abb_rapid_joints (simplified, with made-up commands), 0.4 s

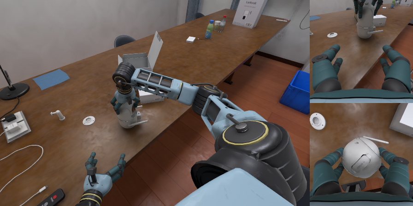R joints 48 49 -45 93 -128 89 -46, 559 -308 134, 27 -6 -96, -24 -97 0, 71, tips 19 -44 131, 19 43 131, -19 44 132, -19 -47 132. L joints -15 3 -38 111 -163 27 -115, 409 -107 93, 64 -70 -31, -74 -67 0, 96, tips 19 56 131, 19 -56 131, -19 -56 131, -19 56 131. Torso joints 683. Camera 111 -59 636, 51 -50 -70, -71 -71 0
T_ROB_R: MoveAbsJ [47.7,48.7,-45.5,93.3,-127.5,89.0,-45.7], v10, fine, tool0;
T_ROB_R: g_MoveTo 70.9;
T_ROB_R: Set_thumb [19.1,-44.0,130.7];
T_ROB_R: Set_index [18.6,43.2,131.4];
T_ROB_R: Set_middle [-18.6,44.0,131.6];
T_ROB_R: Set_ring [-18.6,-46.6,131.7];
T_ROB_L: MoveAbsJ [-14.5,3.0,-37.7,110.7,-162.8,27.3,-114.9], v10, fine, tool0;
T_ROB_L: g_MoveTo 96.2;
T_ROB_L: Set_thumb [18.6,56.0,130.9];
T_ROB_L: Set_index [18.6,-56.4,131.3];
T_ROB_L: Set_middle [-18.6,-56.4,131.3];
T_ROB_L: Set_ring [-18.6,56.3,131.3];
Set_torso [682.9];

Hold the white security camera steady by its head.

T_ROB_R: MoveAbsJ [49.2,47.0,-45.3,94.8,-129.5,93.9,-36.0], v40, fine, tool0;
T_ROB_R: g_MoveTo 56.0;
T_ROB_R: Set_thumb [18.7,-12.6,125.5];
T_ROB_R: Set_index [18.6,-5.4,116.4];
T_ROB_R: Set_middle [-18.6,-3.9,118.0];
T_ROB_R: Set_ring [-18.6,4.0,118.4];
T_ROB_L: MoveAbsJ [-14.3,2.9,-36.9,110.0,-159.9,27.4,-117.8], v10, fine, tool0;
T_ROB_L: g_MoveTo 96.5;
T_ROB_L: Set_thumb [18.6,56.2,130.9];
T_ROB_L: Set_index [18.6,-56.4,130.6];
T_ROB_L: Set_middle [-18.6,-56.4,130.6];
T_ROB_L: Set_ring [-18.6,56.4,130.6];
